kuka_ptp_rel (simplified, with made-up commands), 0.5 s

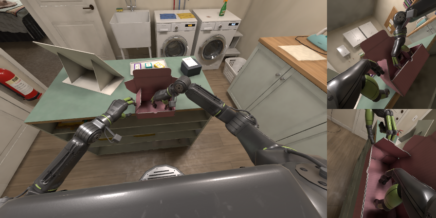R joints 45 25 -52 94 61 -69 -18, 482 -30 868, 1 0 -100, 39 92 0, 49, tips 13 13 125, 24 77 126, 7 79 125, -10 41 66, -21 40 59. L joints -1 41 -21 128 28 -31 11, 440 125 928, 51 -34 -79, -65 44 -61, 44, tips 15 -16 124, 23 -74 125, 6 -77 125, -9 -40 66, -21 -39 59. Torso joints 444. Base. Head -6 55. Camera 90 -6 1403, 57 -6 -82, -11 -99 0

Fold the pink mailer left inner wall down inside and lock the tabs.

R: PTP_REL {A1 0.04, A2 -0.08, A3 -0.04, A4 -0.05, A5 -0.06, A6 -0.03, A7 0.05}
R: GRIP(47.2)
R: SET_thumb({thumb_x 0.9, thumb_y -0.1, thumb_z -0.2})
R: SET_index({index_x 0.9, index_y 0.6, index_z -0.2})
L: PTP_REL {A1 0.09, A2 -0.02, A3 0.04, A4 0.08, A5 0.07, A6 -0.15, A7 0.03}
L: GRIP(50.6)
L: SET_index({index_x 1.0, index_y -0.5, index_z 0.4})
SET_base({forward -0.1, left 0.0, turn_left -0.05})
